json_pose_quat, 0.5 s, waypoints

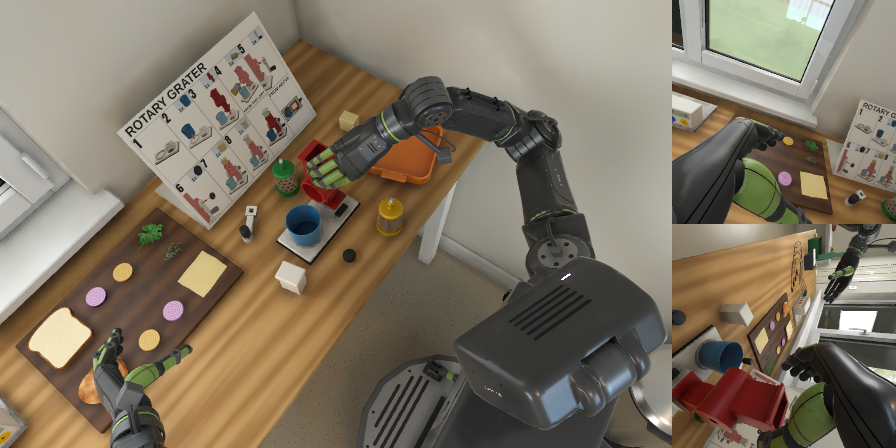R 477 -229 244, 71 -5 -71, 3 100 -4, 81, tips 15 -2 124, 21 95 125, 4 94 125, -12 95 122, -28 96 107. L 530 219 266, 29 -75 -59, -93 -37 1, 96, tips 15 12 123, 21 -106 124, 4 -106 125, -13 -107 122, -28 -104 102. Base. Camera 147 186 1003, 30 -36 -88, -83 -55 -6
{"right": {"position": [0.477, -0.229, 0.244], "rotation": [0.383, 0.007, 0.923, -0.025], "gripper": 0.081, "thumb": [0.015, -0.002, 0.124], "index": [0.021, 0.095, 0.125], "middle": [0.004, 0.094, 0.125], "ring": [-0.012, 0.095, 0.122], "little": [-0.028, 0.096, 0.107]}, "left": {"position": [0.530, 0.219, 0.266], "rotation": [0.259, 0.738, -0.499, 0.374], "gripper": 0.096, "thumb": [0.015, 0.012, 0.123], "index": [0.021, -0.106, 0.124], "middle": [0.004, -0.106, 0.125], "ring": [-0.013, -0.107, 0.122], "little": [-0.028, -0.104, 0.102]}, "base": [0.000, 0.000, 0.000]}

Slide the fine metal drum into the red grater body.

{"right": {"position": [0.477, -0.229, 0.369], "rotation": [0.382, 0.007, 0.924, -0.024], "thumb": [0.015, -0.001, 0.124], "middle": [0.004, 0.095, 0.125]}, "left": {"position": [0.530, 0.219, 0.392]}}
